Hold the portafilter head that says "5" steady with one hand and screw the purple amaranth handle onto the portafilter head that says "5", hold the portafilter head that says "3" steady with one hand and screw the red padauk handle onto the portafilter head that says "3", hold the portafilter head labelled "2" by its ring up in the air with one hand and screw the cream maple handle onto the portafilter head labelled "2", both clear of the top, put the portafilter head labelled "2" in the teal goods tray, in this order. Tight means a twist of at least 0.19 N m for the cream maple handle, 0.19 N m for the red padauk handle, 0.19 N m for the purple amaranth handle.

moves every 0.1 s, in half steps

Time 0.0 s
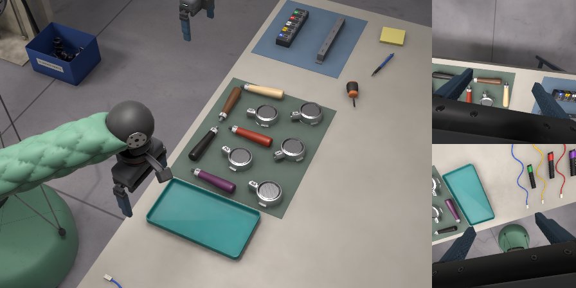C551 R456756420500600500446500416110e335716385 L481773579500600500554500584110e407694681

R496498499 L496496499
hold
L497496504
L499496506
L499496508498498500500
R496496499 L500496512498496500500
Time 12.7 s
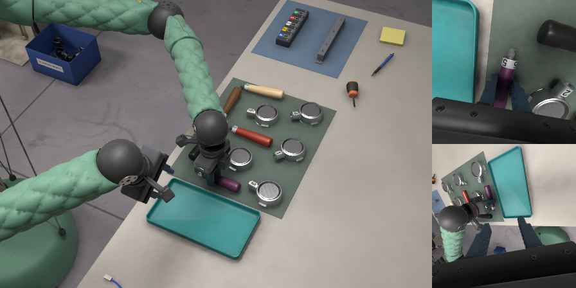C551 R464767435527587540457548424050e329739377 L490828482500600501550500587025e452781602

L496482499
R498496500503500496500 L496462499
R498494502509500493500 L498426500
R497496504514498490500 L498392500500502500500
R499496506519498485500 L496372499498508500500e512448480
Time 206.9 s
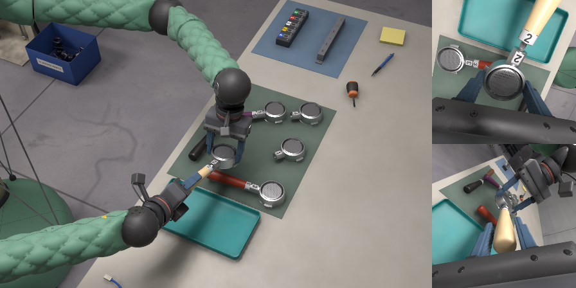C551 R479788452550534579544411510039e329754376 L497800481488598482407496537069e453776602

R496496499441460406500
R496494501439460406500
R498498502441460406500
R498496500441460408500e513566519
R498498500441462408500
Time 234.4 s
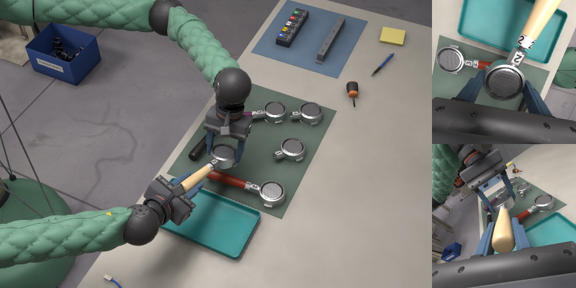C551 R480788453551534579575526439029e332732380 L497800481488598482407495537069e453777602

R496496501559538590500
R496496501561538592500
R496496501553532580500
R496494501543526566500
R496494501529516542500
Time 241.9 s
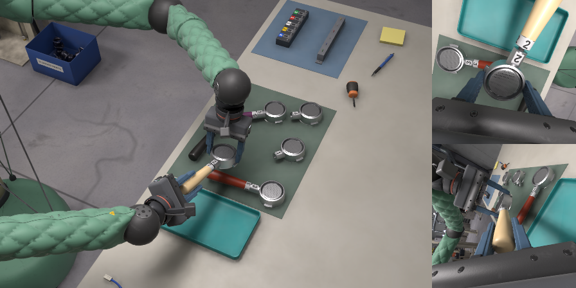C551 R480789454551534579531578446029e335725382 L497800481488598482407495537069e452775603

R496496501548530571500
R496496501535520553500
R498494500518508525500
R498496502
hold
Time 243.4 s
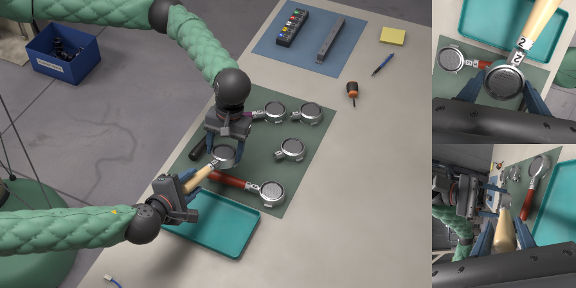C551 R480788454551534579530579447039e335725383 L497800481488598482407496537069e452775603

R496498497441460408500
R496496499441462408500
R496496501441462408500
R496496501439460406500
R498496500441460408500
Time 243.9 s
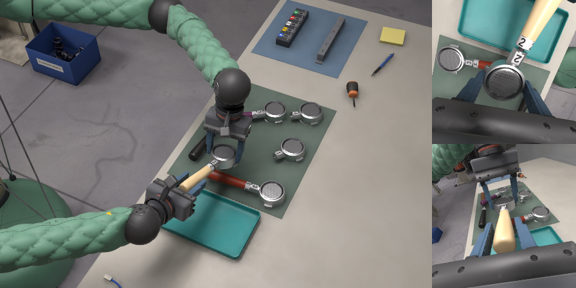C551 R480788454551534579586488450039e332741378 L497800481488598482407496537069e452775603

R498498498441460408500
R496496499439460406500
R496496501439460406500
R496496501443460409500e508566512
R498498500441460406500
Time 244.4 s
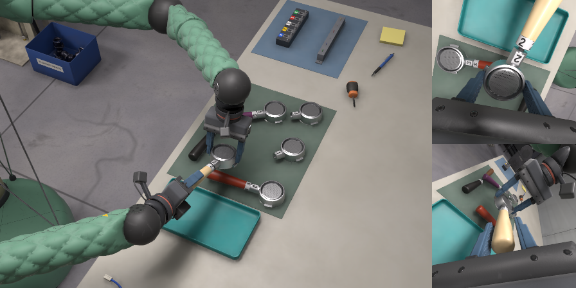C551 R480789454550534579544411511039e330758377 L497800480488598482407496537069e452775603

R498496500441462408500
R498496502441460408500
R496496501441460406500
R496496499441460406500
R496496499439460406500
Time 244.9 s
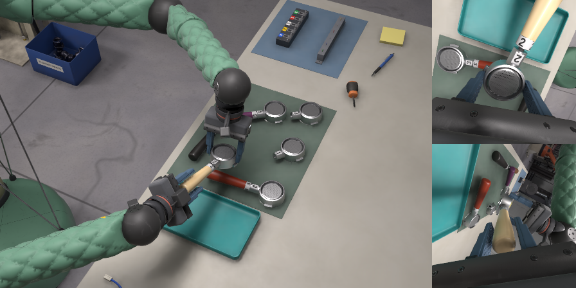C551 R480789454550534579452434558039e329774379 L497800481488598482407496537069e452775603

R498496500441460408500e512552524
R498498500441460406500
R496496499441462408500
R496496501443462411500
R498494502444462413500
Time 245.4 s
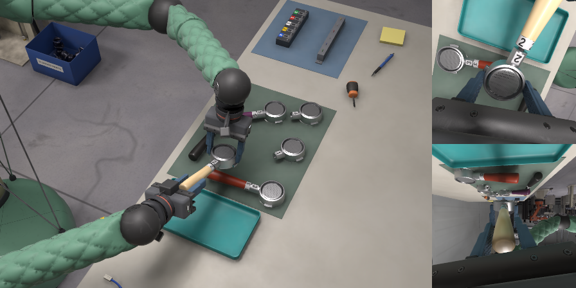C551 R480789454551534579414521546039e329786383 L497800481488598482407495537069e452775603

R498498502443462411500
R498496500444462413500e516536527
R496496499442462413500
R496496499446464415500
R496498499450468424500
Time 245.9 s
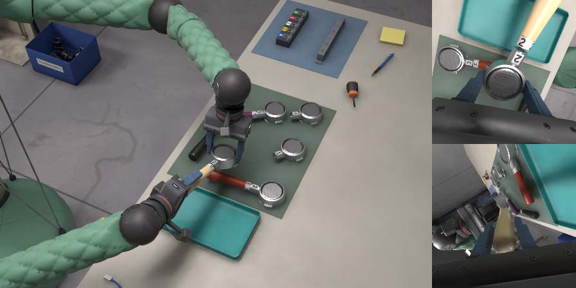C551 R480789454551534579459590487039e330796388 L497800481488598482407495537069e452775603

R498496500462474441479
R498496502478484466500
hold
hold
R496496499503502505500
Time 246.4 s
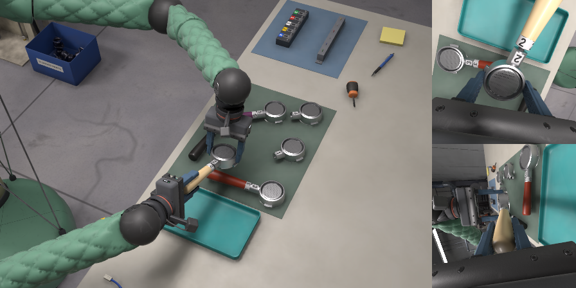C551 R480789454551534579498592461029e330799390 L497800481488598482407495537069e452775603

R498496500516510525500
R498496500532520548500
R498496502545530569500e509476495
R496494501553536582500
R496494501558538587500
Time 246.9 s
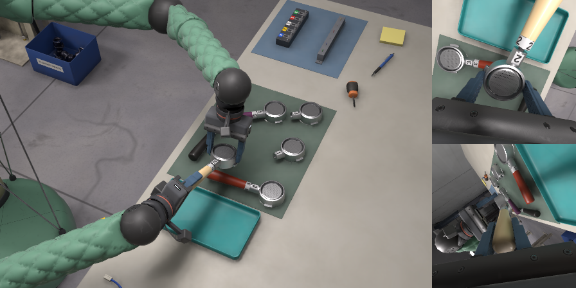C551 R480789454551534579455589491029e330793387 L498800481488598482407495537069e452775603

R496496501558538587500
R498496500558538587500
R498496500557538589500e511462494
R496496501558538587500
R496496501559538590500
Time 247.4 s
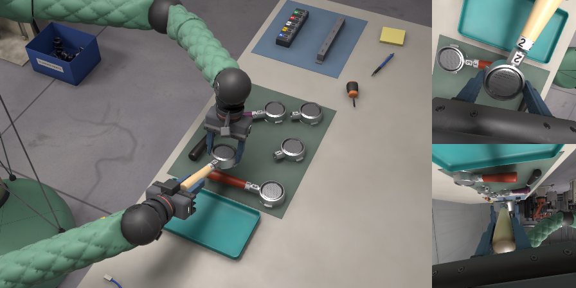C551 R480789454551534579415505553029e329783382 L497800481488598482407495537069e452775603

R496496501561538592500
R498494502561540594500e516458499
R498494502559538592500
R496496501561538592500
R496496501561538592500e520460503
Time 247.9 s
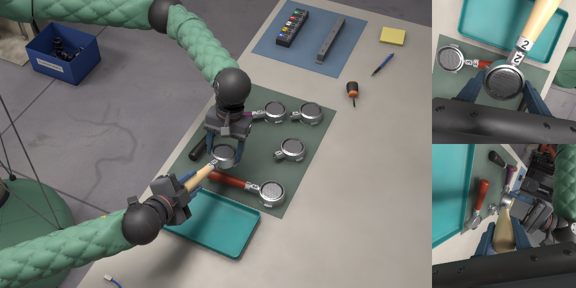C551 R480789454551534579476417551029e329770378 L497800481488598483407495537069e452775603

R496494501559538592500
R498494502561538592500
R498496502563538592500
R498494502561538592500e521452510
R496494501561538592500
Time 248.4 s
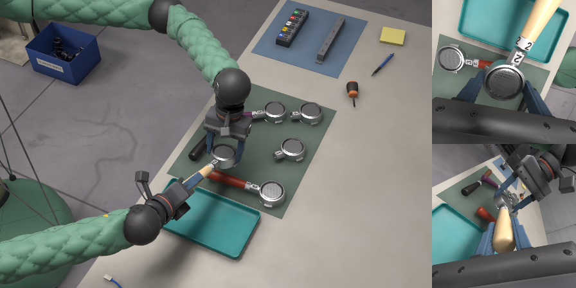C551 R480789454551534579564423492029e330754377 L497800481488598483407495537069e452775603

R496494501561540592500
R498494502559538590500
R498494502561538592500
R498496502561540592500
R498496502561540592500
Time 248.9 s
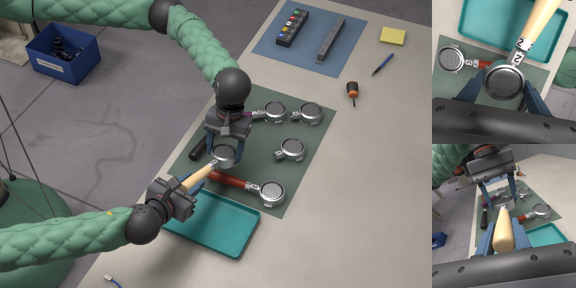C551 R480789454551534579579517442029e332738379 L497800481488598482407495537069e452775603

R498496502559538590500
R498496502561540592500
R496496501559538590500
R496496501555534581500
R498496502543528566500
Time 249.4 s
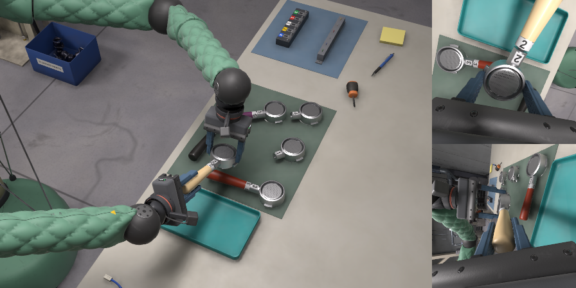C551 R480789454551534579516586452029e336723383 L497800481488598482407495537069e452775602

R498496502527516541500
R496496501512506514500
R496496501504500503500
hold
R496496501500498498510
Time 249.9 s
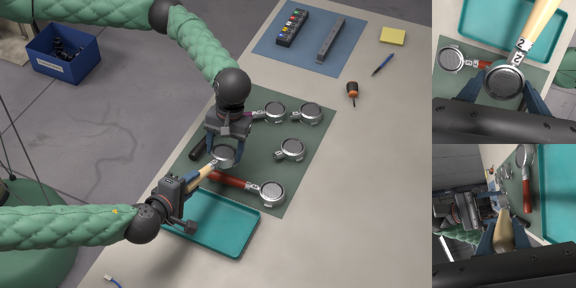C551 R481788454551535579488593466029e337719385 L497800481488598482407495537069e452775603

hold
hold
hold
hold
R498498500489492482500
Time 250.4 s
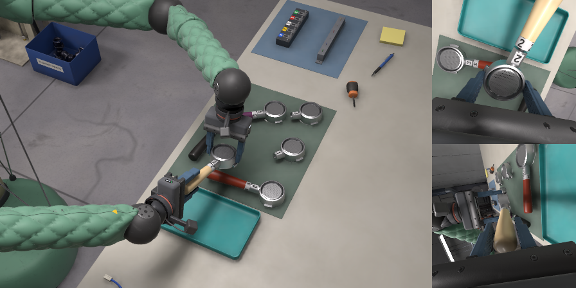C551 R480788454551534579489594466039e337720385 L497800481488598482407496537069e452775602

R498496500473482459500
R496496499458472436500
R496496499447464418500
R496498499443462411500
R496496499441460408500
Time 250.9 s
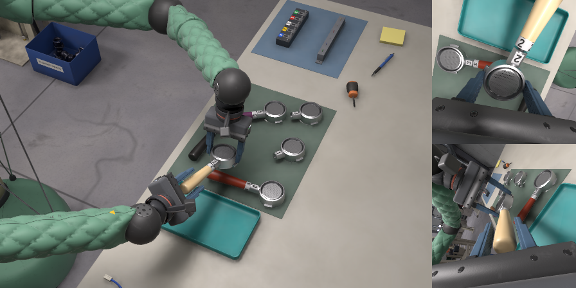C551 R481789454551534579554559440039e334731381 L497800480488598482407496537069e452775602

R496496499439460406500e503570494
R498496500439460406500
R498496500441460408500
R496498499441460408500
R496496499441460408500
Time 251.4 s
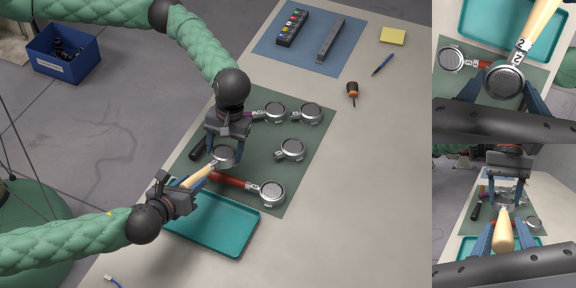C551 R481789454550534579584459464039e331747378 L497800481488598482407496537069e452775603

R496496499441460408500
R496496501441460406500
R498496502443462407500
R498496502441460406500e509568516
R498496500441460408500
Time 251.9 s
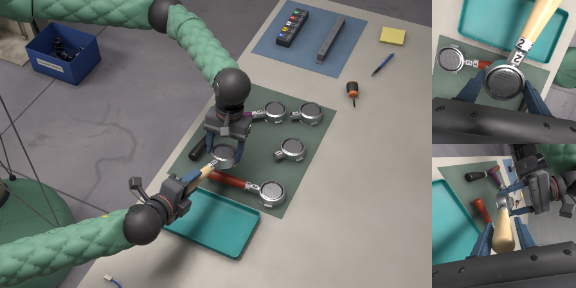C551 R481789454550534579519406528039e329763378 L497800481488598482407496537069e452775603

R496496499441460408500
R496498499441462408500
R496496501441462408500
R498496502439460406500
R498496500441460408500e516554527
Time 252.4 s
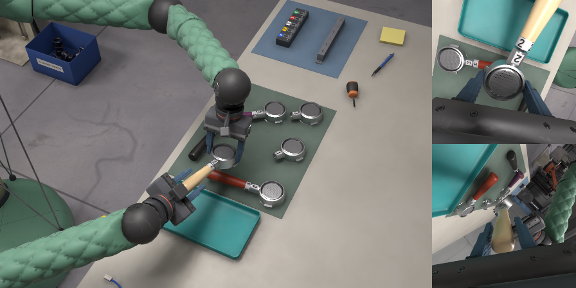C551 R480789454551535579432460561039e329778381 L497800481488598482407496537069e452775603

R496496499443460409500
R496496499441460408500
R498498502442462413500
R498496500444462413500e518540527
R496496499444462413500
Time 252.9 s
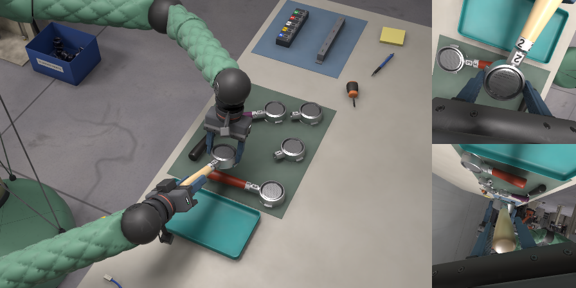C551 R481789454550535579422557525039e330790385 L497800481488598482407496537069e452775603

R496496499444462413500
R498494502443462411500
R498496502447466420500
R496496499455470431500
R496498499468478450479
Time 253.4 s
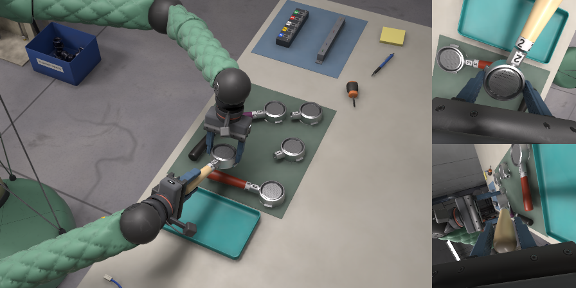C551 R480789454551535579486594468039e330798390 L497800481488598482407496537069e452775603

R498496500484490475500
hold
hold
R498496500508504512500
R498496500523514532500e510488502
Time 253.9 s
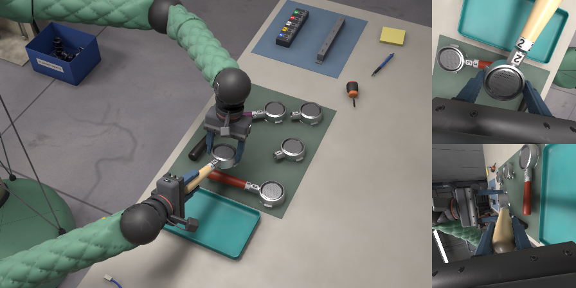C551 R481789454550535579494593463029e331799391 L497800481488598482407495537069e452775603

R496496501537526555500
R496494501550534576500
R496494501556536585500
R498496500556536585500
R498496500558538587500
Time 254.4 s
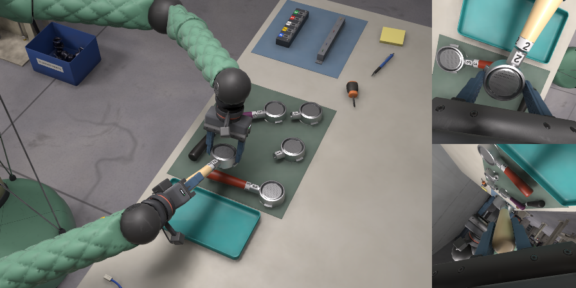C551 R480789454551535579435576509029e330792386 L497800481488598482407495537069e452775603

R498496502558538587500e511468496
R496494501559538590500
R496494501559538590500
R496496501559538590500
R496496501559538590500e515462497
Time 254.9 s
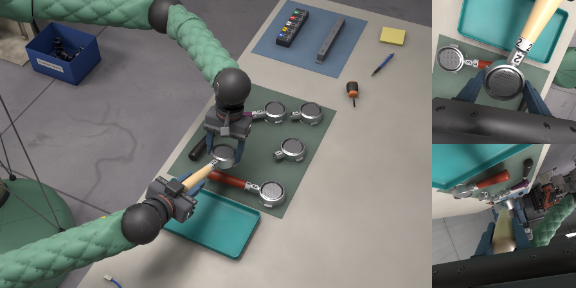C551 R481789454551534579423477560029e329781382 L497800481488598482407495537069e452775603

R498496502563540594500
R496494501561538592500
R496494501561538594500
R496494501561538592500
R496496501563538592500e521458506
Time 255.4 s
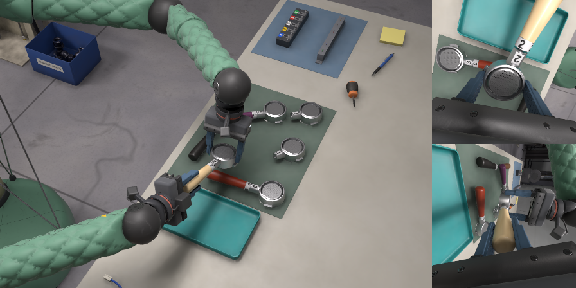C551 R481789454551534579502408539029e329767378 L497800481488598483407495537069e452775603

R496496501563538592500
R498494502561538592500
R498494502559538592500
R498494502561538592500
R496494501563540592500
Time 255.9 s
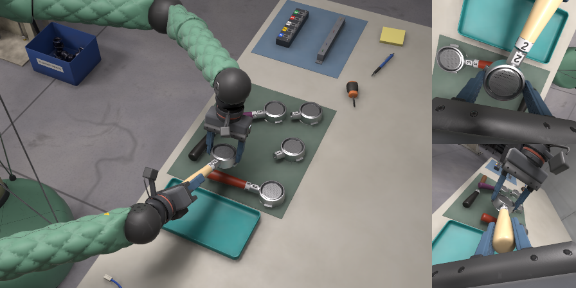C551 R481789454551535579579444474029e331750377 L497800481488598482407495537069e452775603

R496494501561538590500
R498494502561538590500
R498496502559538590500
R498496502561538592500
R496496501559538590500
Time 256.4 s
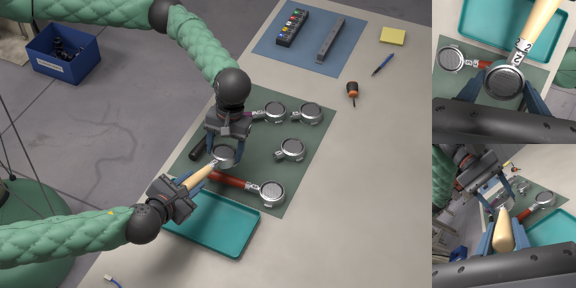C551 R481789454551534579565544439029e333735380 L497800481488598482407495537069e452775603

R496494501559538590500
R496494501559536590500
R498496502550530574500
R498496502537522555500
R496496499521512530500
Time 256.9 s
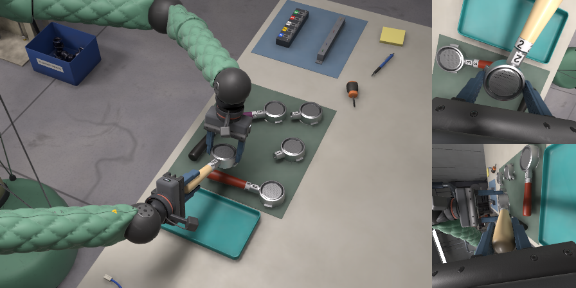C551 R481789454551535579493593463029e336721384 L497800481488598482407495537069e452775603

R496496501
hold
hold
R496494501500498500510
hold
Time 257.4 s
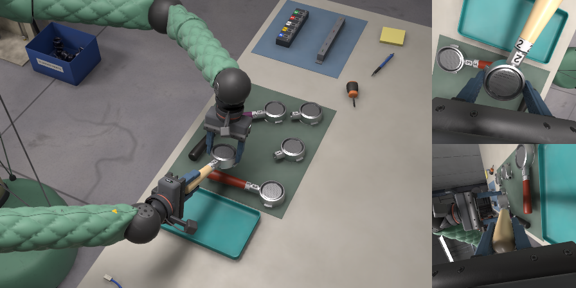C551 R481789454551535578488593466029e337720385 L497800481488598482407495537069e452775603

hold
R498498500502498498500
R498498500499498496500
R496498499487492481500
R496496499474482461500
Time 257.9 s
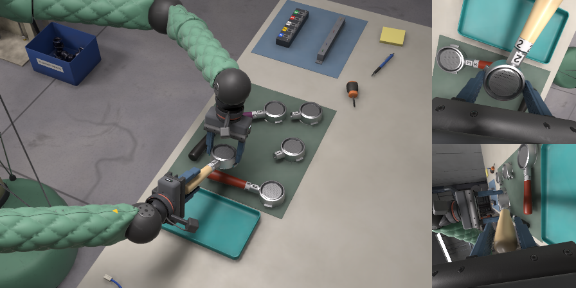C551 R481788455551535579495592462039e337721384 L497800480488598482407495537069e452775603

R496496499460472436500
R496498499446464415500
R496498497443462411500e503566492
R496496499439460406500
R496496499441460408500
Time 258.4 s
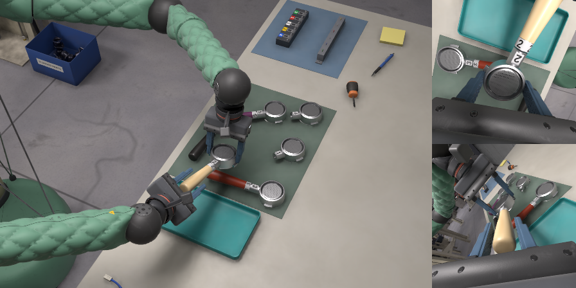C551 R481788454551534579568541439039e333734380 L497800480488598482407496537069e452775603

R496498501439460406500
R498496500439460406500
R498496500441460408500
R496498499441460408500
R496498499443462409500
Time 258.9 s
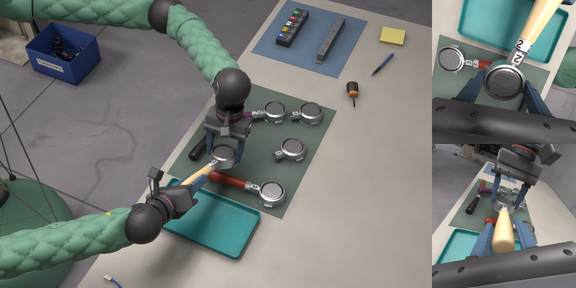C551 R481789454550534579577441477039e331751377 L497800481488598482407496537069e452775603

R496496499441460408500
R498496502441460408500
R498496502441460406500e509566516
R496498501443462409500
R496494499441462408500
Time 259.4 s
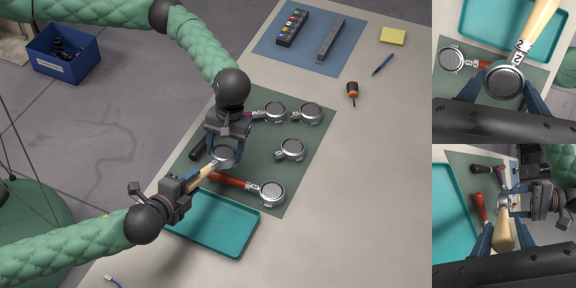C551 R481789454550534579499408540039e329767378 L497800481488598482407495537069e452775603

R498496500439460406500
R498498500439458406500
R498498500441460406500
R496496499441460406500e514554527
R496496501441460408500
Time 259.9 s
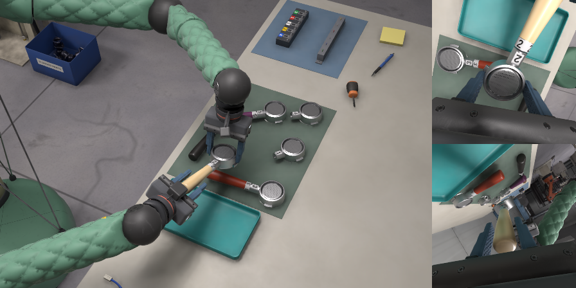C551 R481789454550534579422479559039e329782382 L497800481488598482407495537069e452775603

R498494502441462410500
R496498501443462411500
R496496499444462413500
R498498500443462411500
R498496500444462413500e518534527
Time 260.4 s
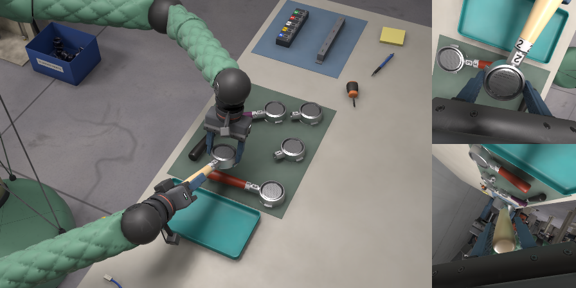C551 R481789454551535579426564519039e330793387 L497800481488598482407495537069e452775603

R496496499444462415500
R496494499452468427500
R498498502469478448479
R498498502483488471500
R498494500493496491500
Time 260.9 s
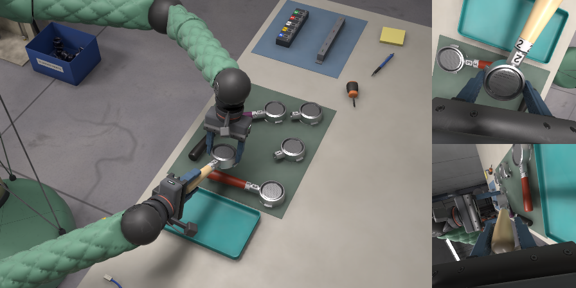C551 R481789454551534579483594470031e331799390 L497800481488598482407496537069e452775603

R496494499
hold
R496496499511508516500
R496496499524516537500
R496496499539526558500
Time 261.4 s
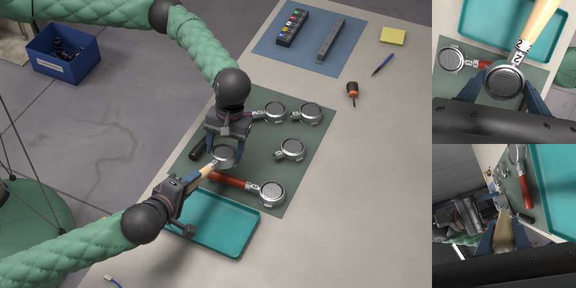C551 R481789454551534579469593479029e330798389 L497800481488598482407495537069e452775603

R498496500550532576500e509474495
R496496499554536585500
R496494499556538587500
R496496499557538589500
R496496499558538587500
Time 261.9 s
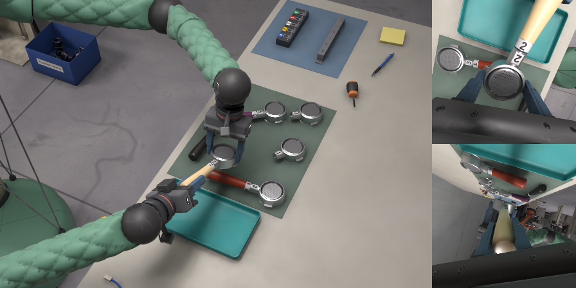C551 R481789454551534579416539537029e330789385 L497800481488598482407495537069e452775603

R496496501559538590500e511464494
R496494499557538589500
R496494499559538592500
R496496501561538592500
R496496501559538592500
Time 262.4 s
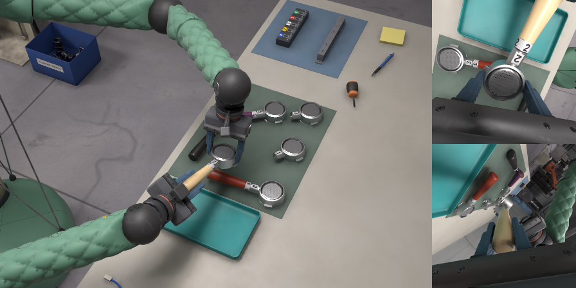C551 R481789455551534579439449561029e329777380 L497800481488598482407495537069e452775603

R496494499561538594500
R496494499561538592500e516454501
R496496501561538592500
R496494501559538592500
R496494501561538592500
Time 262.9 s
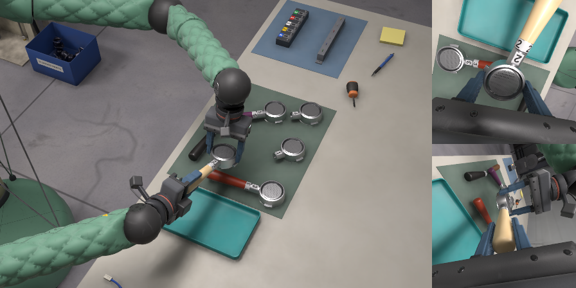C551 R481789455551534579537409515029e330761378 L497800481488598482407495537069e452775603

R496494499561538592500
R496494499561538592500
R498494500561538590500
R496496501559538590500
R496496499561540594500
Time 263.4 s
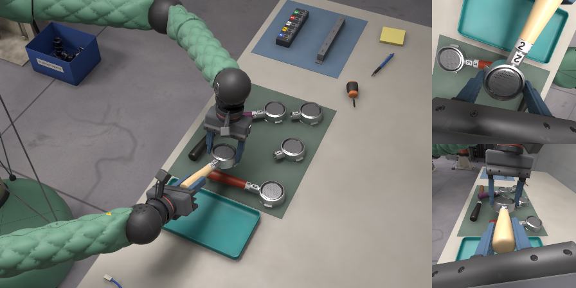C551 R481789455551534579586480453029e332746378 L497800481488598482407495537069e452775603

R496494499561540592500
R496496499555534583500
R496496499540526562500
R496496499531520546500
R496496499522514534500
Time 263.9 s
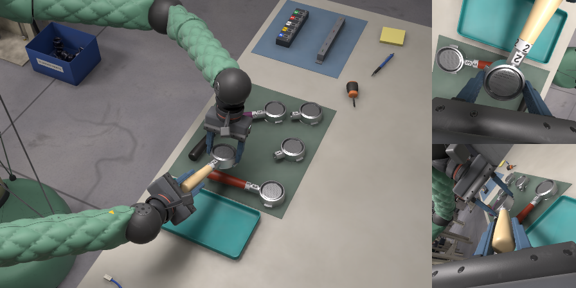C551 R481789455551534579556556439029e334734380 L497800481487598482407495537069e452775602

R496496499516510525500
R496496499508504512500
hold
hold
hold
R496496499502500500525 L498494500499500496500
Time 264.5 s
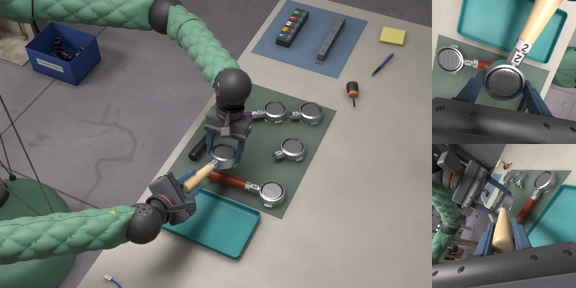C551 R481789455551534579547566441029e334732381 L497800481487598483407495537069e452775602

hold
hold
hold
hold
L496494499500500502500
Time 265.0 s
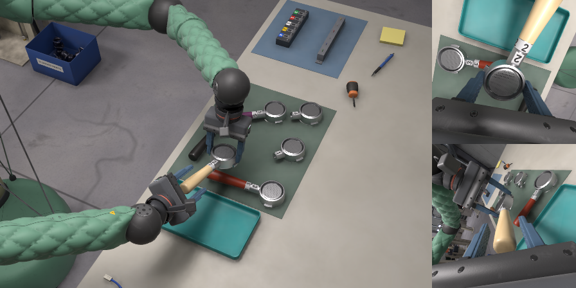C551 R481789455551534579547566442054e334732381 L497800481489598482407496537069e452775603

hold
hold
R490490488
R479484472e496498497
R461472446e478486486
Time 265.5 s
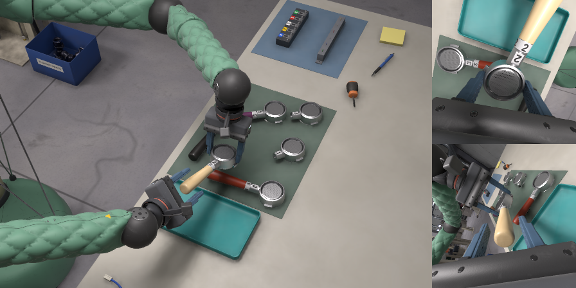C551 R478787450551534579547566442054e332730379 L497800480488598483407496537069e452775602

R443464421e456490472
R427466394e437496463 L496492497498502500500
R418470378e430498461 L497492493498506500500
R419480382e435504466 L497494481498522498500
R428492398e446516472 L498496467499540496500
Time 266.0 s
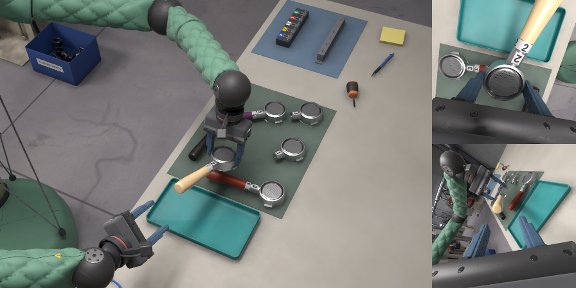C551 R459780421551534579547566442054e310725367 L497800478488598483413497548069e453775601

R445498419 L499496447497560491500
R460500440 L500494431496574489500
R477498468 L500494419498582487500
L501494415500586486500e496470382
L500492417503586484500e493466379
